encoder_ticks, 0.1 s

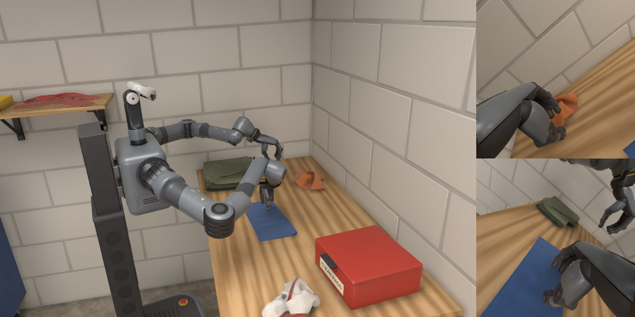R joints 35 72 -31 119 100 -66 -33, 506 -181 84, 0 1 -100, 22 98 1, 46, tips 17 16 124, 26 78 125, 6 78 124, -15 78 121. L joints 71 51 -64 108 44 -70 66, 654 39 183, 17 -3 -98, -97 18 -17, 26, tips 17 -25 123, 25 -68 124, 6 -68 124, -14 -68 121. Torso joints 566. Base. Camera -80 -1425 844, 33 87 -37, 92 -38 -6
2442,2867,1698,3398,3188,1294,1673,46,17,16,124,26,78,125,6,78,124,-15,78,121,2861,2630,1324,3275,2548,1248,2795,26,17,-25,123,25,-68,124,6,-68,124,-14,-68,121,566,0,0,2048

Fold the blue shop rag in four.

2462,2851,1680,3403,3175,1291,1680,46,17,15,124,27,78,125,6,78,124,-15,78,121,2861,2630,1323,3276,2548,1248,2795,26,16,-25,123,26,-68,124,6,-68,124,-15,-68,121,567,0,0,2048
